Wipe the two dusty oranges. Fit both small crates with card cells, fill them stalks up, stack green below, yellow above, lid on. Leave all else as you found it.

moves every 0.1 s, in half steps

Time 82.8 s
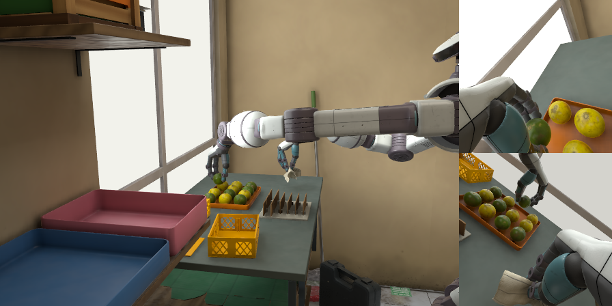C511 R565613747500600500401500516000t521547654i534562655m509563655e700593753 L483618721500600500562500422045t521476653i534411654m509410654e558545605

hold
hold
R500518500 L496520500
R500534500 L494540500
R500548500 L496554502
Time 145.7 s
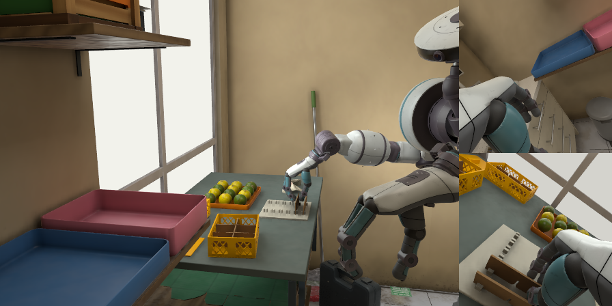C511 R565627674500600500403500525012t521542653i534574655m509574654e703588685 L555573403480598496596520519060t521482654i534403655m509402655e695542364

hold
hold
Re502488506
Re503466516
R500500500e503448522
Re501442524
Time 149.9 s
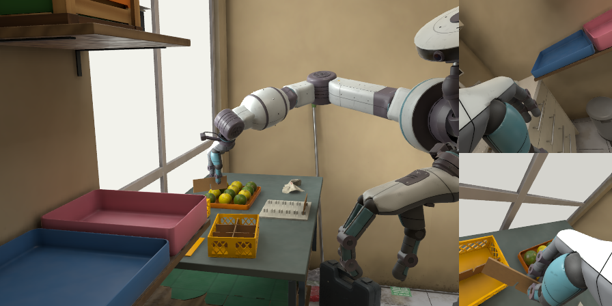C511 R481600652501600499473501596000t521547653i534565654m509568654e587517679 L555573403480598496596520519060t521482654i534403655m509402655e695542364

R395502472502534502500
R415522479502528502500
R438536486502520502500
R470546495
R490540500
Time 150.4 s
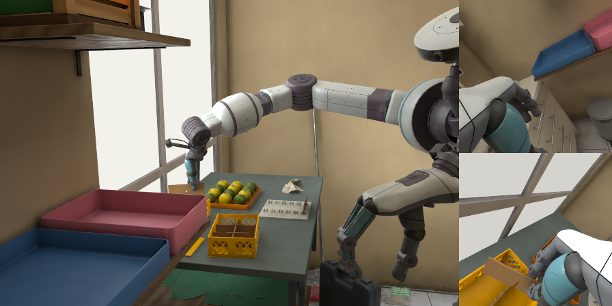C511 R462606646501600500495500600000t521547653i534565654m509568654e567521660 L555573403480598496596520519060t521482654i534403655m509402655e695542364

R500524502500500502500
hold
R500500500
hold
R500500500502502500500
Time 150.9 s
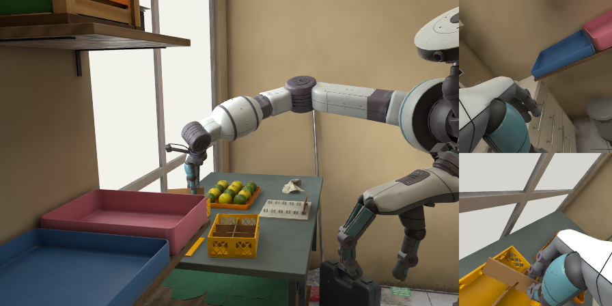C511 R461609646500600500495500600000t521547653i534565654m509568654e566523659 L555573403480598496596520519060t521482654i534403655m509402655e695542364

R498500498508508498500
R494500496514516499500
R494504494512512498500
R496510496506506500500
R500516500502508500500
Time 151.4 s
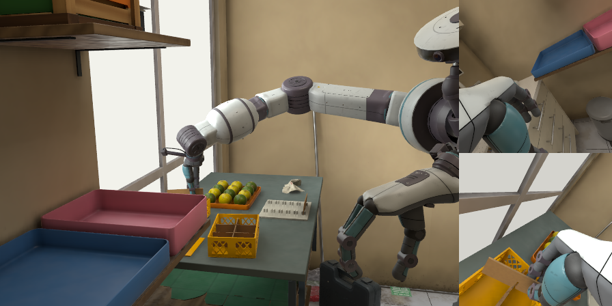C511 R460610646501600507503493600000t521547653i534565654m509568654e562523654 L555573403480598496596520519060t521482654i534403655m509402655e695542364

R502518498500516500500
R500516494500528500500
R498512490500534500500
R496510490500534500500
R498510492500530498500
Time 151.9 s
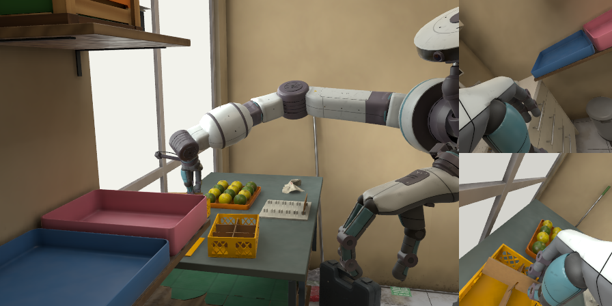C511 R461613645502600506523494597000t521547653i534565654m509568654e557527647 L555573403480598496596520519060t521482654i534403655m509402655e695542364

R498514496500518498500
R500520500
R500528502e498522498
R500530500
R500534500
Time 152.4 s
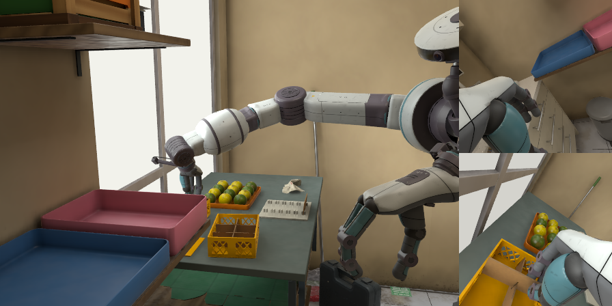C511 R460619644503600506533493594000t521547653i534565654m509568654e555532643 L555573403480598496596520519060t521482654i534403655m509402655e695542364

R500536500
R500532500
R500528500
R500516500
hold
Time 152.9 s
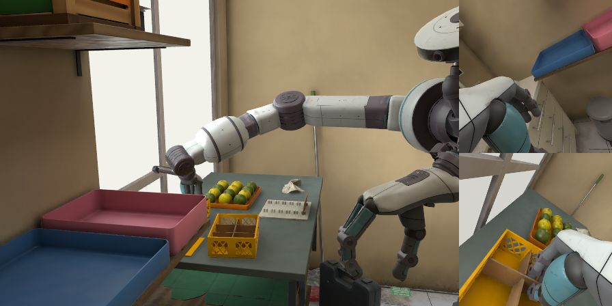C511 R460626644503600506533493594000t521547653i534565654m509568654e554536642 L555573403480598496596520519060t521482654i534403655m509402655e695542364

hold
hold
R500502500t501507498i499497499
Rt500502500i500499500m500499500
Rt500499500i500501500m500501500
